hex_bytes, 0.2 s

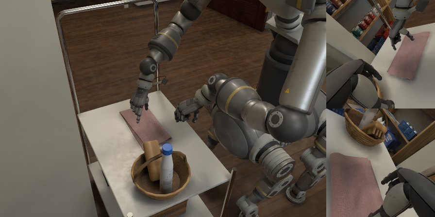R -73 859 987, 0 100 1, -37 1 -93, 52, tips 13 -5 105, 13 83 105, 5 37 62, -9 34 56, -18 32 50. L 96 765 850, 0 100 1, 100 0 -2, 31, tips 13 -9 104, 13 -69 105, 5 -36 62, -9 -34 55, -18 -32 50. Camera 1366, 1 64 77, 100 -2 0

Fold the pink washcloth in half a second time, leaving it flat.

85680C8027E380B7615C38008008008008008008008008008008008008008008007BA8727D38047EA90C9E6800800800800800800800800800800800800800800800
